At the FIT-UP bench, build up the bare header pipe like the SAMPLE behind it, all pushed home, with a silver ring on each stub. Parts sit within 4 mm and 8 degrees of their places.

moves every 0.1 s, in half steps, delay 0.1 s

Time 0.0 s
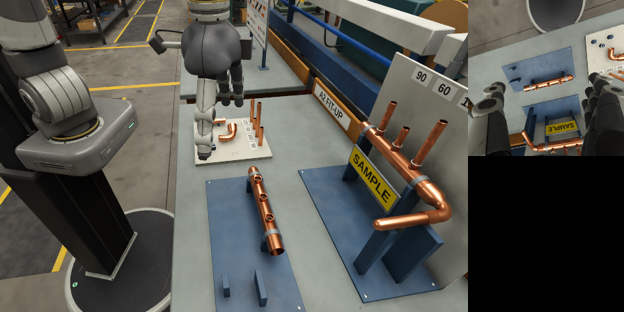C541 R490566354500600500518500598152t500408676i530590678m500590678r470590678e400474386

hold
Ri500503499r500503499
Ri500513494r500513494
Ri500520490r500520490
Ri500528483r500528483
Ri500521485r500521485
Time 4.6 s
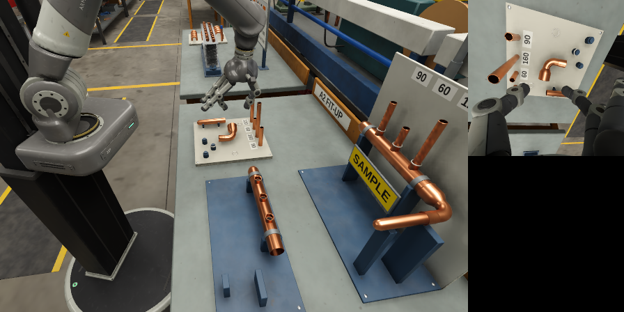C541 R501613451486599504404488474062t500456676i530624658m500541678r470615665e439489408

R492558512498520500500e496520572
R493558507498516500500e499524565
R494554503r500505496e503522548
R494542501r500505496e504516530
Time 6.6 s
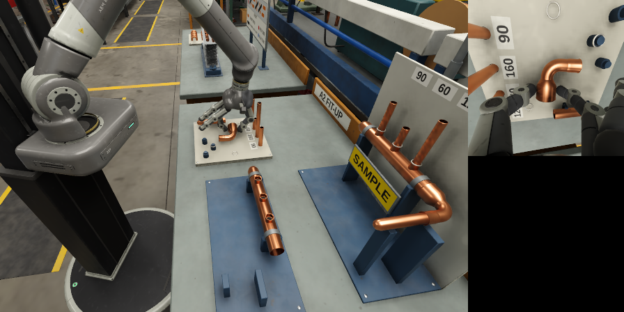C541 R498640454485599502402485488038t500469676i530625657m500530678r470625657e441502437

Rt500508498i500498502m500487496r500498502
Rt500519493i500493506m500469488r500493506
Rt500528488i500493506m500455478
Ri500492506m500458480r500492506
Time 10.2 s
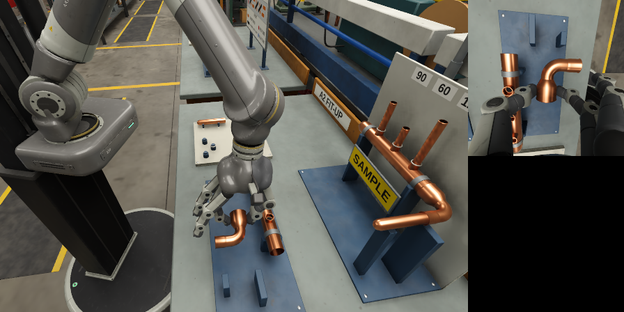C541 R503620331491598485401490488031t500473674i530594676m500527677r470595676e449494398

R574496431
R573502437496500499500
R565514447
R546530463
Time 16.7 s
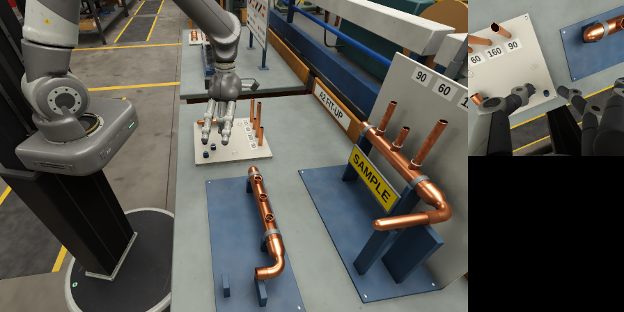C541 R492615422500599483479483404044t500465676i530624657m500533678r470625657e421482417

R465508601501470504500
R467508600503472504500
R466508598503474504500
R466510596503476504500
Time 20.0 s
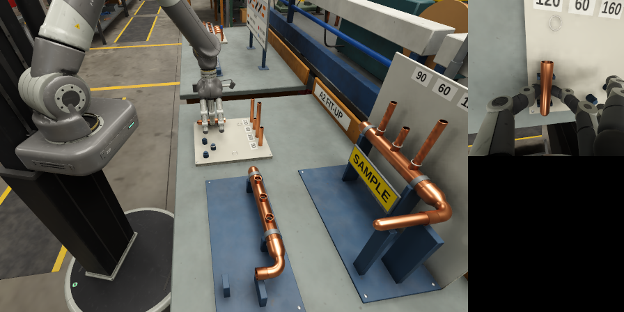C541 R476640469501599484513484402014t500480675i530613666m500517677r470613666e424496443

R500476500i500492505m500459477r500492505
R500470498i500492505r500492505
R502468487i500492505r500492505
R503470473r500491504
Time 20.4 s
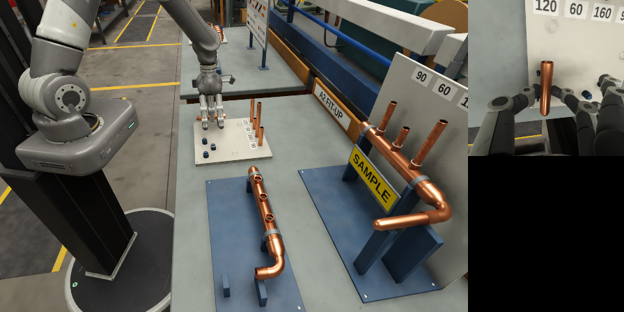C541 R476634469501599484513484402014t500480675i530604672m500517677r470603672e423493440

R504478448
R507486429i500499500r500495502
R509490411
R511490400
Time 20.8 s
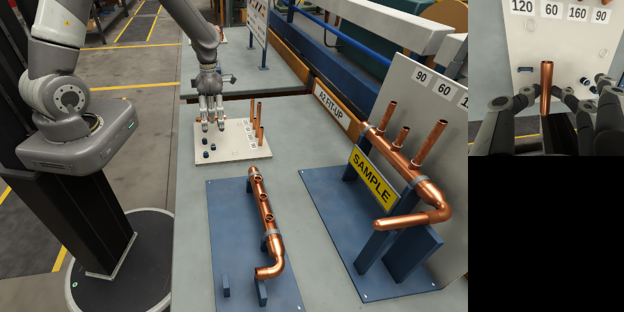C541 R477630456501599484513484402014t500480675i530599675m500517677r470595676e421489433

R512492396500500500500i500497501
R512492396502500500500
R510492394
R510494394i500498501
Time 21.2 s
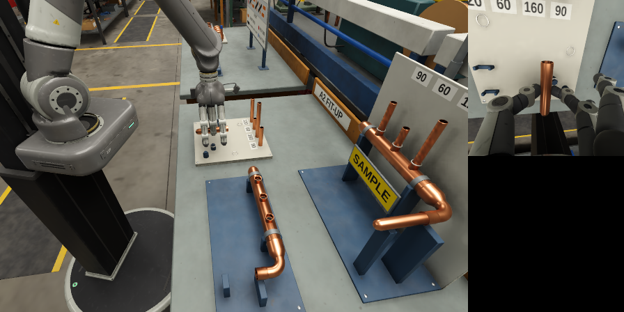C541 R480629433501599486513486402014t500480675i530597675m500517677r470595676e421484422

R510494396500500502500
R512494396
R512494394502500500500
R510494396502500500500
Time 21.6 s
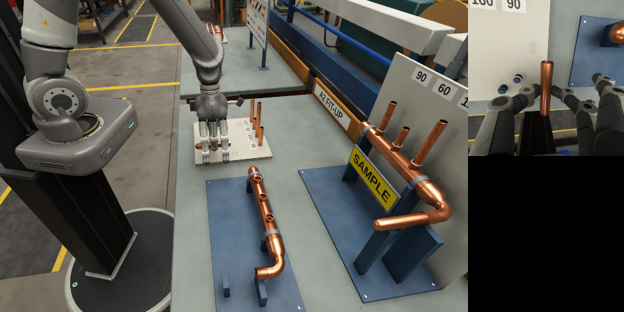C541 R482627410501599487514487402014t500480675i530595676m500517677r470595676e422481412

R510494396
R512494396500502502500
R510494396
R510494394502500500500
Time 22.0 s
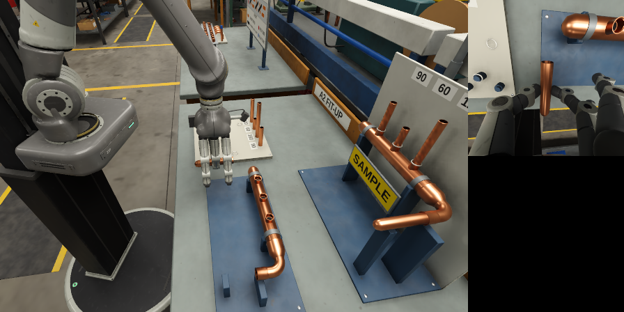C541 R485626387500599489513489401014t500480675i530595676m500517677r470595676e423480403

R512494394
R512496394500500502500
R510496396500500502500
R513496398
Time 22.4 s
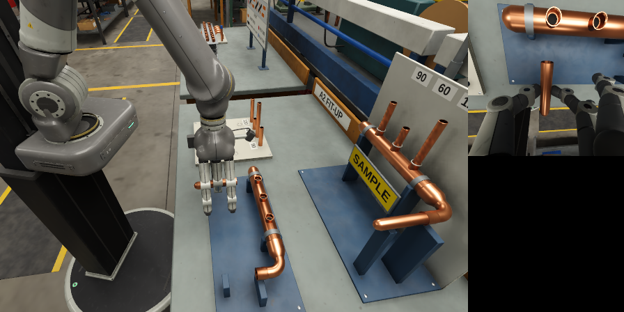C541 R487625364499600491513491401014t500480675i530595676m500517677r470595676e427481395

R510494396502500500500
R510496396
R512496396
R512496396500500500500
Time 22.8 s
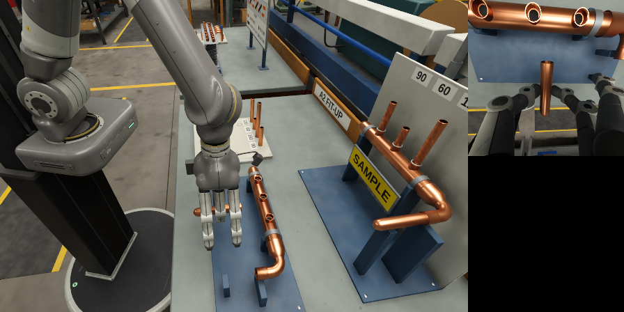C541 R489624341499600492514492401014t500480675i530595676m500517677r470595676e433484386

R510496394
R510496394
R511498400
R511502408
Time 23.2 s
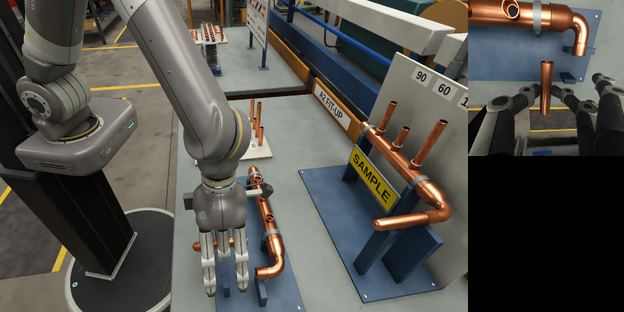C541 R492624318499600493514493401014t500480675i530595676m500517677r470595676e439488376

R507512429
R503522455
R502526479
R503524493
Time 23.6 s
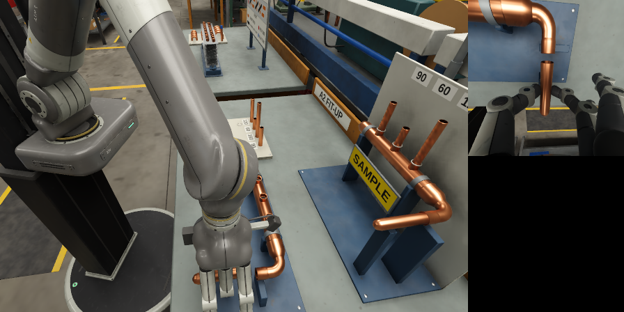C541 R493627304499600493514493401014t500480675i530595676m500517677r470595676e444494367

R500514500500502500500
hold
hold
R503502504500498500500
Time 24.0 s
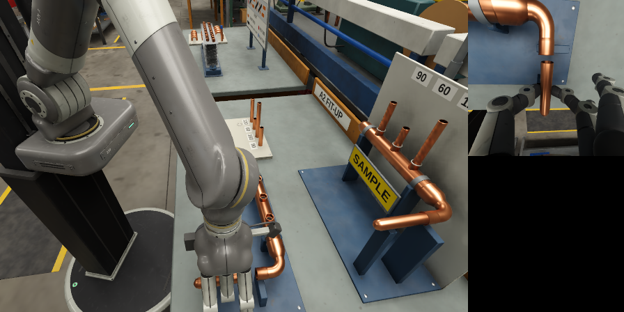C541 R493630304498600493513493401014t500480675i530595676m500517677r470595676e446496366

R509506504
R509506502
R508502500
R508498500
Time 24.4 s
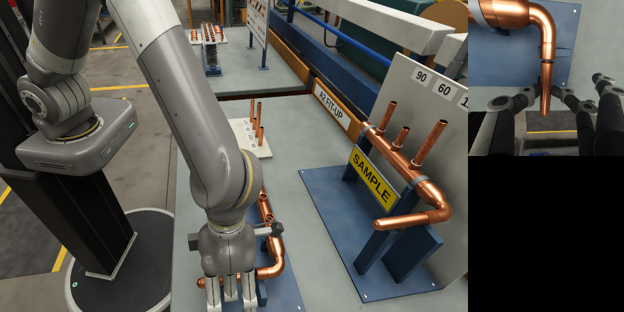C541 R495631304498600493514493401014t500480675i530595676m500517677r470595676e447497366

R509498502
R509500502
R510500500
R512498500
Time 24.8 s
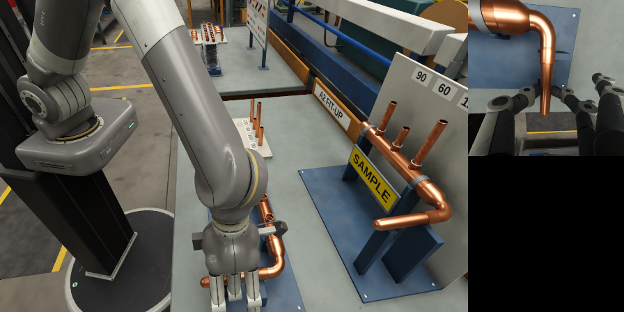C541 R497631304498600493514493401014t500480675i530595676m500517677r470595676e448497366

R513498502
hold
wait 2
R509500502
R513500504
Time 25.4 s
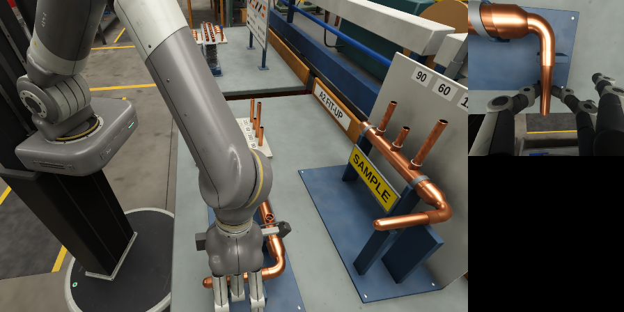C541 R498631304498600493514493401014t500480675i530595676m500517677r470595676e449498366

R519498504
R525498505
R527498505
R527498505
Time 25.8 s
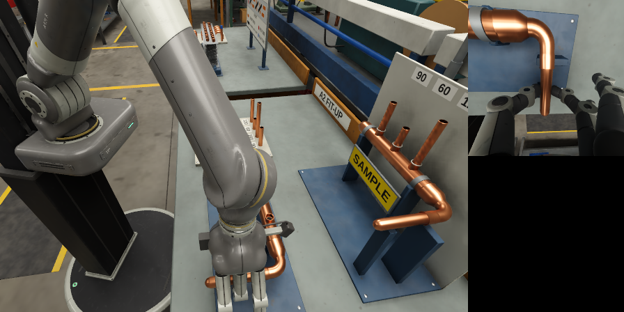C541 R499631304498600493514493401014t500480675i530595676m500517677r470595676e450499366

R525498505
R525498505
hold
hold
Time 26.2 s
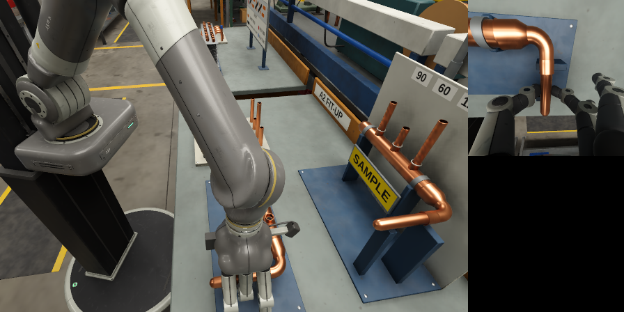C541 R502631304497600493514493401014t500480675i530595676m500517677r470595676e451500366

R512498510
R504498511
R501498514
R499498515
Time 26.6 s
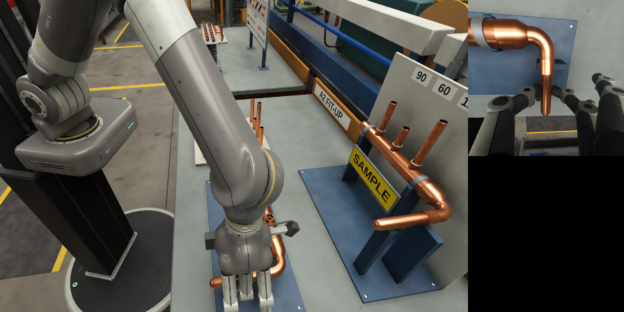C541 R501631305498600493514493401014t500480675i530595676m500518677r470595676e451500366

R500498512
hold
R503500504
R502500498
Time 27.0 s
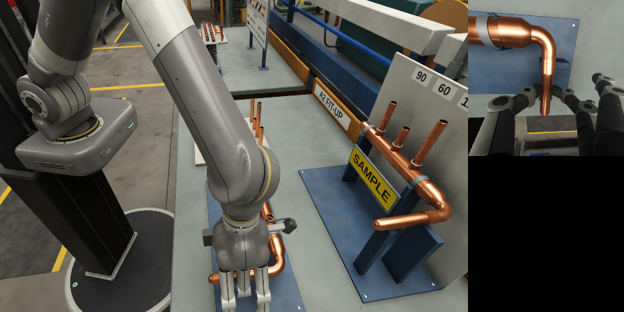C541 R501631306498600492513493401014t500481675i530595676m500518677r470595676e450499367

Rt500527487m500458475
hold
hold
Rt500514494m500477490
R500502502t500501500m500499500
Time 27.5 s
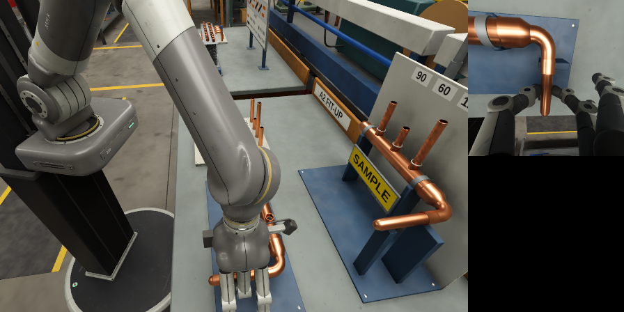C541 R501631305498600493514493401014t500480675i530595676m500518677r470595676e450499366

Rt500498500m500501500
R498498500t500497500m500502500
R498490500t500496500m500502500
R498478502t500495500i500508496m500504500r500509496
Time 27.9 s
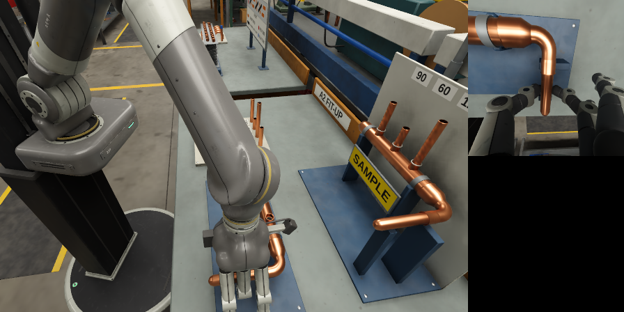C541 R501631306499600493514493401020t500478675i530595676m500521678r470595676e450499366

R497462517500498500500i500517491m500504500r500519490
R494452534500496500500i500519489r500520488
R489454561500494500500i500516489r500516489
R484466585500494500500i500512491r500512490
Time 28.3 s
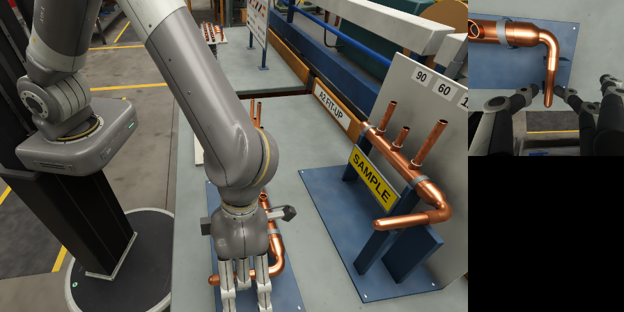C541 R500623309499600493515493401028t500474675i530610669m500525678r470611668e446494370

R481474600500492500500t500499501i500510492r500509493
R480478606502488502500
R480482606502488502500i500503497r500503498
R480484606500488500500
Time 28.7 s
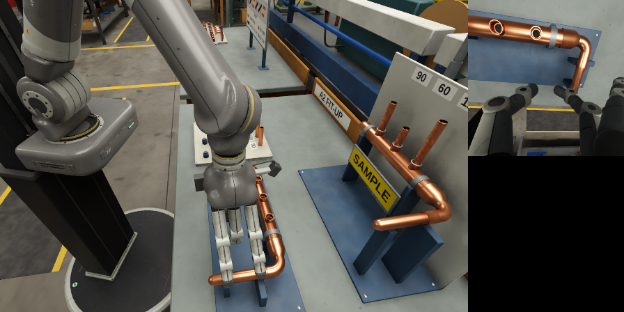C541 R496617330500600493522493403030t500473676i530623659m500525678r470624658e435485381

R480484608500486500500
R481484610502486502500
R485486609502484502500
R490486608502484500500
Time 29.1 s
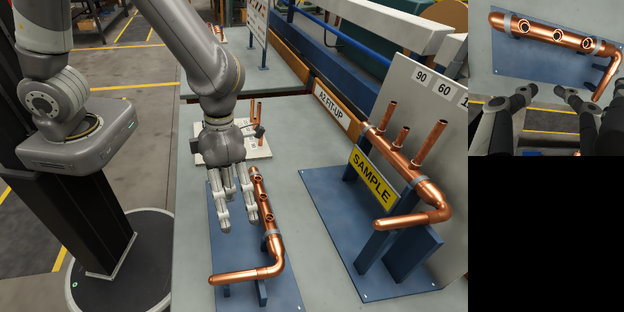C541 R492613354501600493531493405030t500472676i530624657m500525678r470625657e423479389

R495486609502484500500
R499486608500484500500
R505486609500484500500
R509486610502482502500
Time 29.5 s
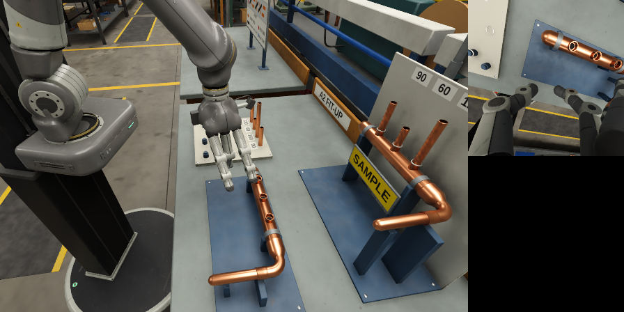C541 R490610378503600493543492410030t500472676i530624657m500525678r470625657e415476394

R515486607502482502500
R519486606502482500500
R521486608502484500500
R525486607500484498500
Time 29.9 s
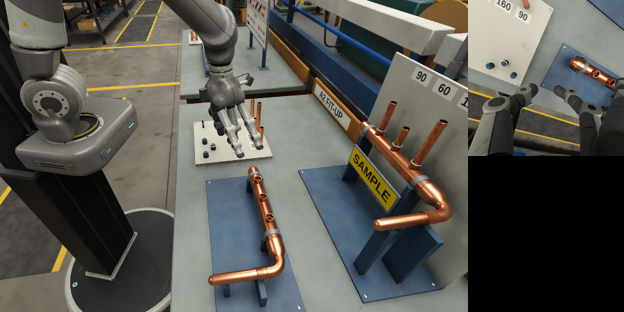C541 R493607402504600493555492417030t500472676i530624657m500525678r470625657e414477398

R530486604500484498500
R532486604502484500500
R536488603502484500500
R538490603500484500500
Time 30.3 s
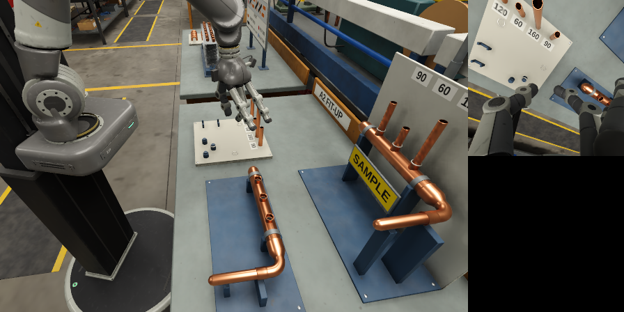C541 R500604425505600493564492424030t500472676i530624657m500525678r470625657e419479405

R538492603500486498500
R538494603502486498500
R540500602502486498500
R540508600502488498500
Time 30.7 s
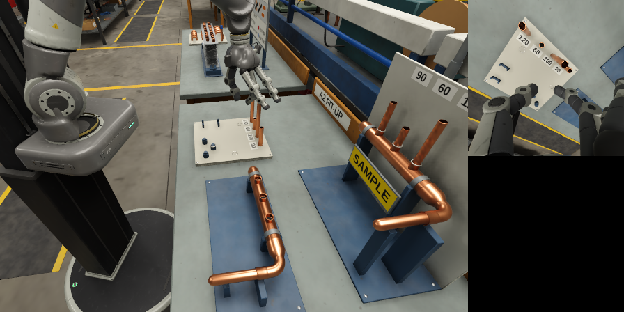C541 R508602448506600493573491432030t500472676i530624657m500525678r470625657e428484414

R537520597500490500500
R533534585500492500500
R524558561502492498500
R514578538
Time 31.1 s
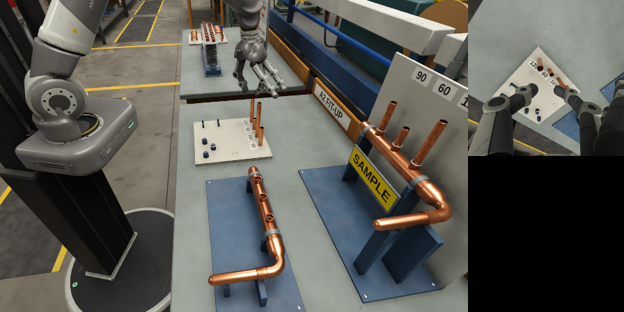C541 R516606469506600493578491438030t500472676i530624657m500525678r470625657e438493425

R505590517502498498500
R503592504
R499574496
R499548496
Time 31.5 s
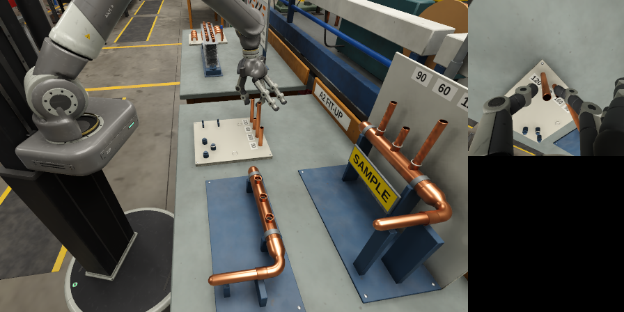C541 R518625475507600493579490440030t500472676i530624657m500525678r470625657e445502432

R500522498
hold
R500500498
hold
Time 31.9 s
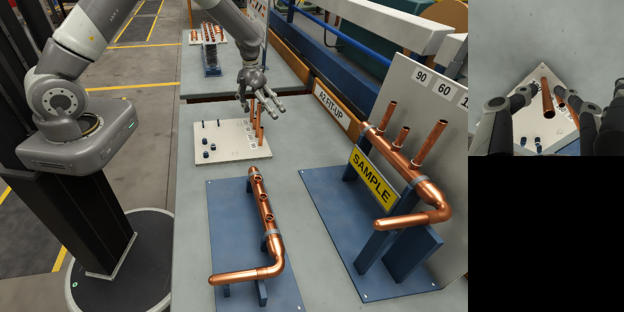C541 R518632474508600494579490440030t500472676i530624657m500525678r470625657e447505433

Rt500505500m500496500
R498500500t500506500m500495500
R498502500t500506500m500495500
R498502500t500506500m500495500
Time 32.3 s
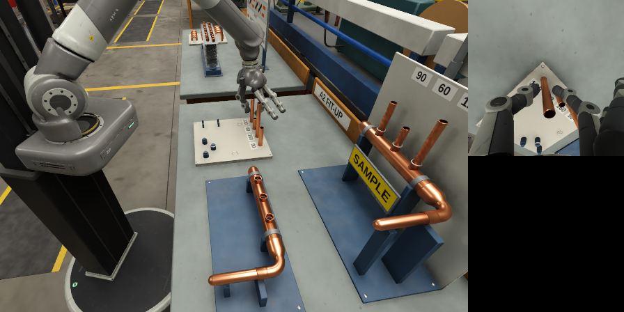C541 R518632474508600494579490440022t500476676i530624657m500522678r470625657e447505433

Rt500506500m500495500
Rt500506500m500495500
Rt500506500m500495500
Rt500506497i500499501m500491496
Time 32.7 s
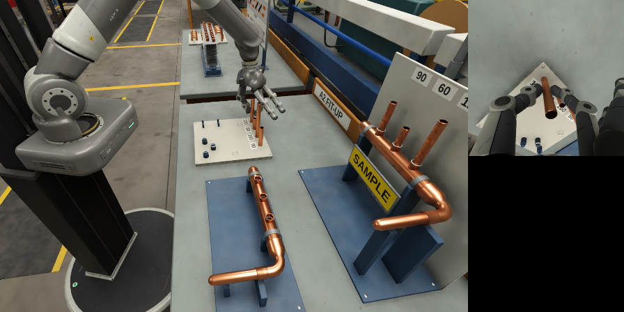C541 R518632474508600494579490440013t500482677i530624657m500518679r470625657e447505433

Rt500516492i500494505m500474487r500496503
Rt500526486i500493506m500460476r500493506
Rt500528484i500492506m500458474r500492506
R500498498t500528485i500492506m500458475r500492506
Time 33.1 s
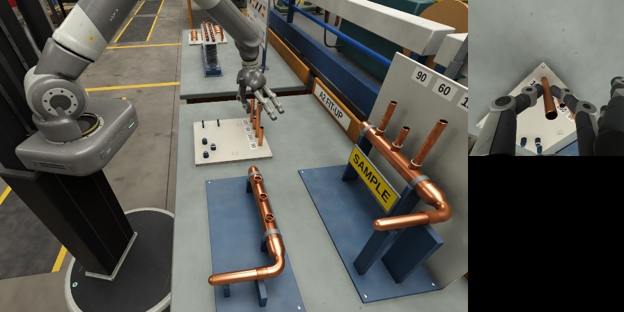C541 R518632474508600494579490440009t500484675i530619662m500516677r470620661e447505433

R500492498i500492506r500492506
R500486500i500492505r500492505
R500480500i500492505r500492505
R500474500i500492505r500492505
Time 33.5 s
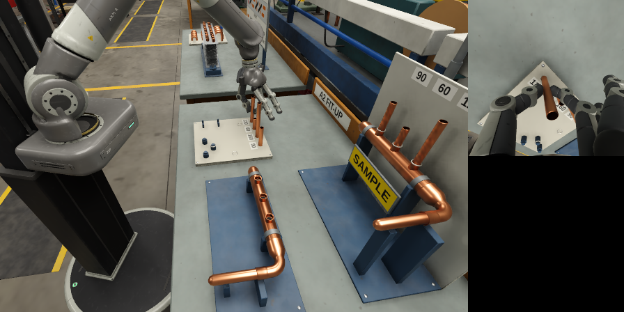C541 R518630474508600494579490440009t500484675i530609669m500516677r470609669e447504433

R500460500i500492505r500492505
R500444498i500492504r500492505
R496430489i500493503r500494503
R491424473
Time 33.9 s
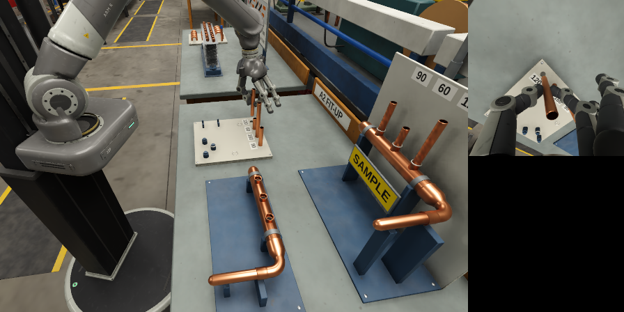C541 R518620474508600494579490440009t500484675i530599674m500516677r470600674e444500431

R484434448i500496502
R475448425r500498501
R470464410
R469474402
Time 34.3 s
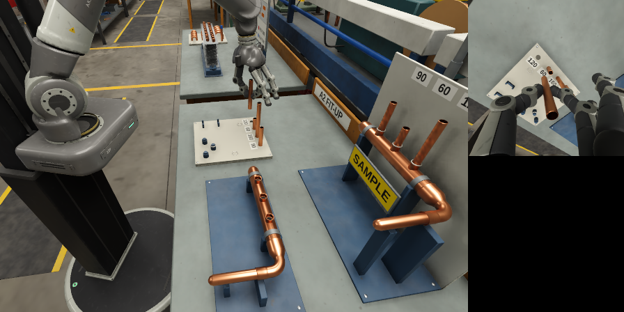C541 R514607461508599494579490440009t500484675i530595676m500516677r470597676e436491422

R466480397
R465484395
R467486394
R471488396
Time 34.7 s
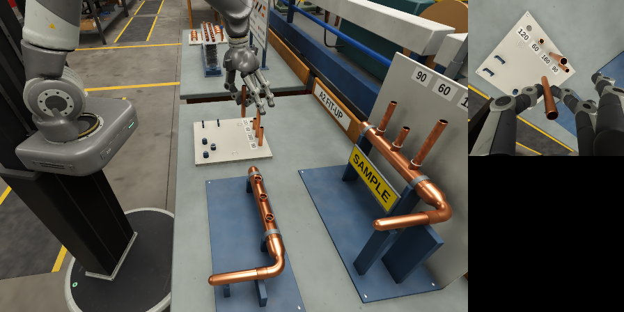C541 R507603441508600495579490440009t500484675i530594677m500516677r470596676e425482410

R475488393
R479488392
R485488393
R493488391
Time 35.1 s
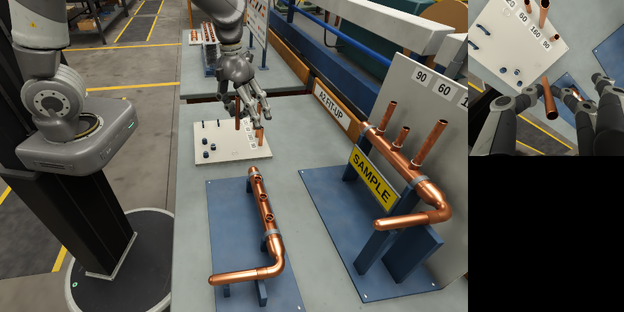C541 R501600415508600495579490440009t500484675i530594677m500516677r470596676e416477401

R501488390
R507488391500500500500
R513486391
R522486392
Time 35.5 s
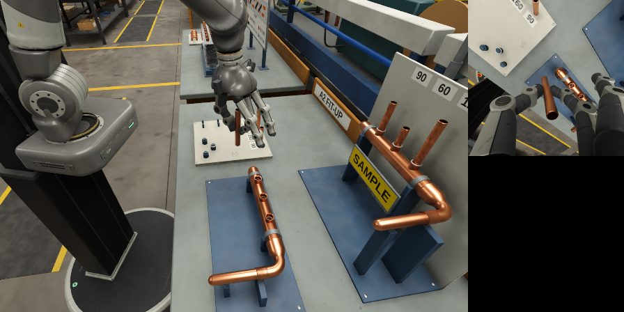C541 R501598391508600495579490440009t500484675i530594677m500516677r470596676e412476395

R528488395
R535490395
R537490397
R539490399
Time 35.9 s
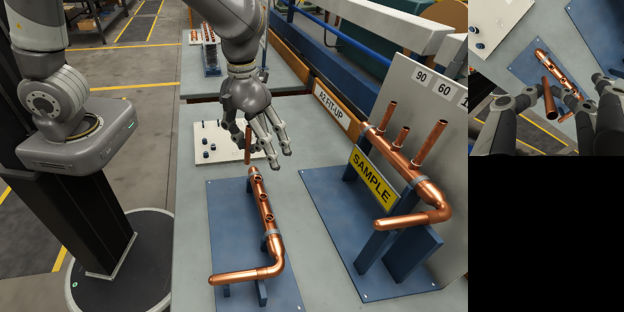C541 R508595367508600495579491440009t500484675i530594677m500516677r470596676e418477391

R542492400
R540498401
R534508412
R527520428
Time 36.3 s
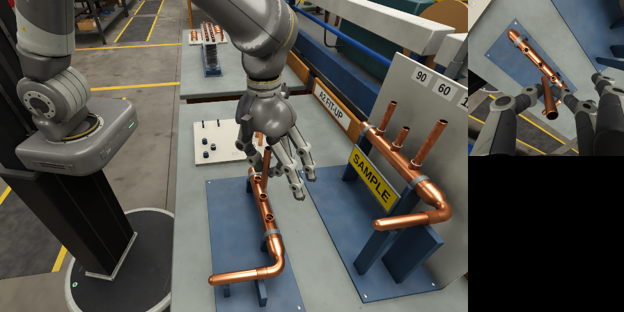C541 R517594345508600495579491440009t500484675i530594677m500516677r470596676e428482385

R516538458
R507554484
R502550498
R500534500
